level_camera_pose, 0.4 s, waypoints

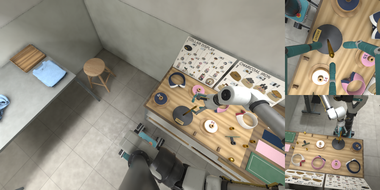R 336 750 213, -12 99 12, 66 -1 75, 54, tips 0 -33 199, 29 17 199, -29 17 199. Base. Camera 1037, 0 93 36, 100 0 0
R584687303488599512566499575054t500500500i500500500m500500500 B500500500

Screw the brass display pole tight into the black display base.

R584687303500600500557500582055t500499500
